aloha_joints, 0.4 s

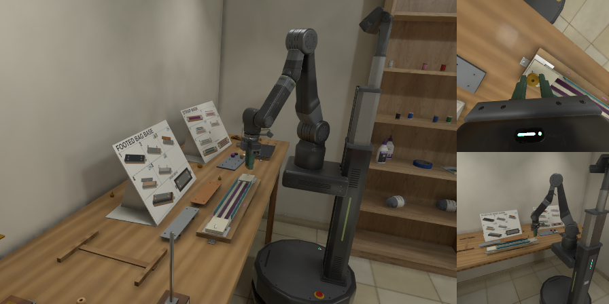R joints -53 29 114 0 36 -165, 316 233 83, 0 0 -100, -62 79 0, 25. Torso joints 447. Base. Camera 68 1531 571, 25 -92 -31, -96 -28 6
[-0.928, 0.513, 1.997, -0.005, 0.634, -2.876, 0.23, 0.447, 0.000, 0.000, 0.000]

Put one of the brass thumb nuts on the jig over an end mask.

[-0.929, 0.579, 2.012, -0.006, 0.551, -2.874, 0.00, 0.447, 0.000, 0.000, 0.000]
